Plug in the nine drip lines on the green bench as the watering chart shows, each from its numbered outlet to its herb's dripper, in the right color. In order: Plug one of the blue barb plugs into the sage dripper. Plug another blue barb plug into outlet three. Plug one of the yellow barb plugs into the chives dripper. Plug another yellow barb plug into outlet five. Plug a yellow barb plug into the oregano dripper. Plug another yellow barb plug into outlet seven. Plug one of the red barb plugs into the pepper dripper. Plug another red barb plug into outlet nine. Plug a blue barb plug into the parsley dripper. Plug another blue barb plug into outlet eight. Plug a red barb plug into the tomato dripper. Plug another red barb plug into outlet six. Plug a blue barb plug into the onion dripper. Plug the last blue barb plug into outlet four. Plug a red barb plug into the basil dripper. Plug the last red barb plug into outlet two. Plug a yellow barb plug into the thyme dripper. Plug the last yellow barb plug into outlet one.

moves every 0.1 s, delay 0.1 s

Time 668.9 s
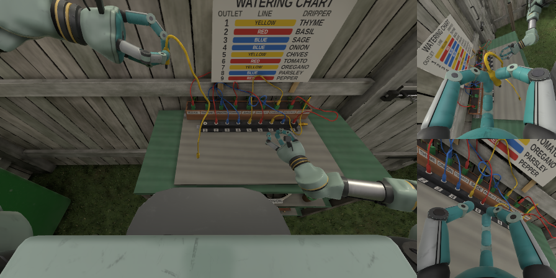C553 R580618349491522597600500509017t500466646i508504647m494503646e642576264 L482533342591535520523496403008t500525631i505501632m495501632e376541294 E500553

hold
hold
hold
hold
hold
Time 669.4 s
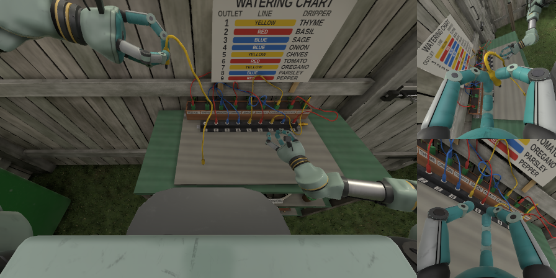C553 R580618349491522597600500509017t500466646i508504647m494503646e642576264 L482533342591535520523496403008t500525631i505501632m495501632e376541294 E500553

hold
hold
hold
hold
hold
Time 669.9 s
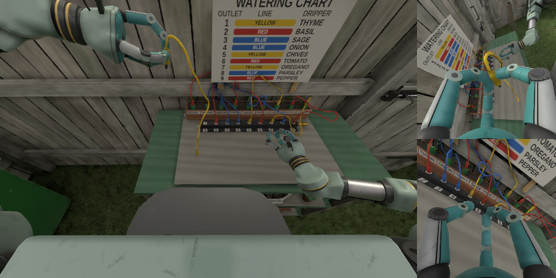C553 R580618349491522597600500509017t500466646i508504647m494503646e642576264 L482533342591535520523496403008t500525631i505501632m495501632e376541294 E500553

hold
hold
hold
hold
hold
